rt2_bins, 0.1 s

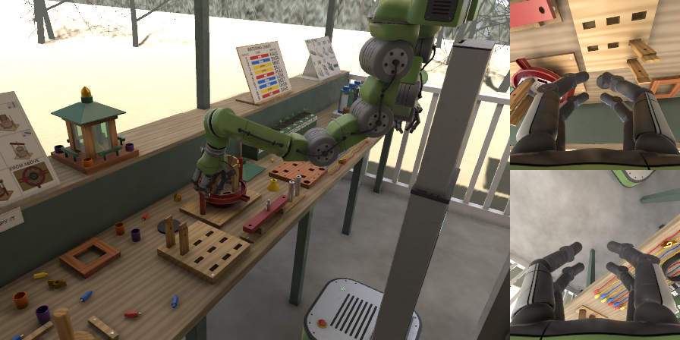R 112 -583 202, 0 0 -100, 72 69 0, 35, tips 18 -26 147, 18 26 147, -18 26 147, -18 -26 147. L 481 483 207, 24 -5 -97, 17 98 -1, 17, tips 18 17 146, 18 -17 147, -18 -17 146, -18 17 146. Base. Camera -179 1259 785, 48 -76 -44, -83 -55 5

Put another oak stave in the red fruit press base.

0 128 128 128 128 128 128 183 128 128 128 128 128 128 128 128 128 128 128 128 128 136 127 129 125 157 220 128 128 128 128 128 128 128 128 128 128 128 128 128 128 128
